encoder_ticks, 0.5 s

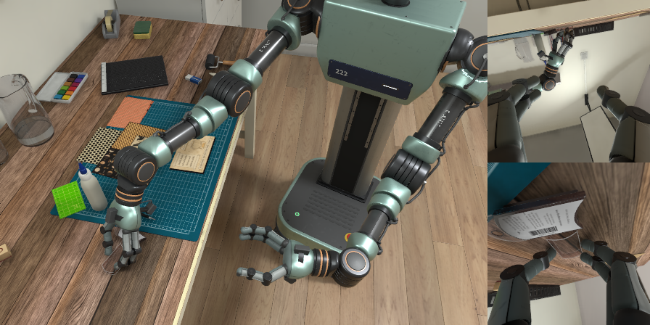R joints 65 10 30 10 -60 -88, 819 -348 20, 57 0 -82, 17 98 12, 37, tips 0 -28 145, 12 26 147, -12 25 147. L joints 36 -10 55 90 -60 165, 692 -68 91, 41 -90 14, 88 43 20, 87, tips 0 53 145, 12 -52 146, -12 -51 146. Torso joints 533. Camera 1040 124 833, -58 -33 -75, -49 87 0
2789,2166,2385,2166,1361,1045,37,0,-28,145,12,26,147,-12,25,147,2457,1931,2672,3074,1367,3926,87,0,53,145,12,-52,146,-12,-51,146,533

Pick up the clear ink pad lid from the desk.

2785,2166,2409,2165,1339,1051,15,0,-22,144,12,20,145,-12,19,145,2456,1931,2673,3073,1367,3926,87,0,53,145,12,-52,146,-12,-52,146,533
